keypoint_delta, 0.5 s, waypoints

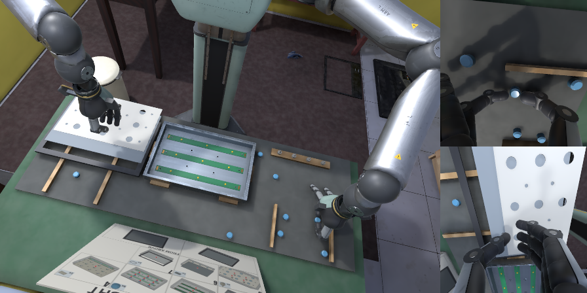R -274 661 410, 0 100 -1, 22 1 98, 10, tips 0 -15 145, 23 13 146, 0 13 146, -23 13 146. L 387 755 160, 1 100 1, -21 1 -98, 17, tips 0 19 129, 23 -103 129, 0 -15 130, -23 -102 129. Base. Camera 1608, 9 88 47, 99 -11 0

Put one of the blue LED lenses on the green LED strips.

R499500499501500497503500506t500499501i500501500m500501500r500501500 L500500500504500516497500483t500497500i500501501m500506499r500501501 B500500500
